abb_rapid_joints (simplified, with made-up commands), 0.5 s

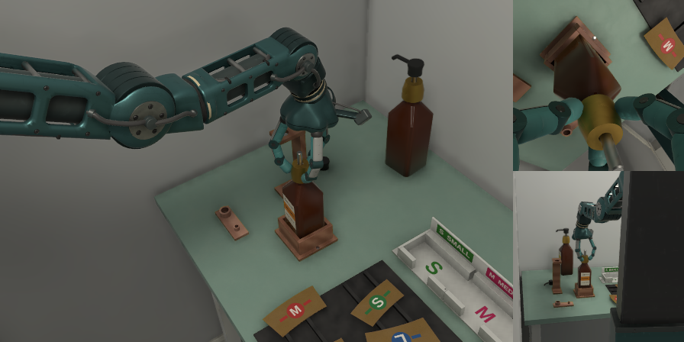R joints -16 48 40 5 -64 168, 603 154 191, -24 -11 -96, -86 -43 27, 32, tips 0 -24 151, 21 12 152, -21 12 152. Torso joints 832. Base. Camera 333 -522 872, 19 71 -68, 93 -36 -11
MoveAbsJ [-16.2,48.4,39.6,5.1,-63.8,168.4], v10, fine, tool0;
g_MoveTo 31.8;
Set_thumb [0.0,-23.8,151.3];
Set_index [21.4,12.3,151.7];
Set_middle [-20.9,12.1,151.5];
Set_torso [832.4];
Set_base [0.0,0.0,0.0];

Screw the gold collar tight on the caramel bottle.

MoveAbsJ [-16.2,48.7,38.8,13.0,-66.7,147.5], v80, fine, tool0;
g_MoveTo 36.9;
Set_thumb [0.0,-25.9,151.5];
Set_index [23.4,13.9,152.0];
Set_middle [-23.1,13.7,151.9];
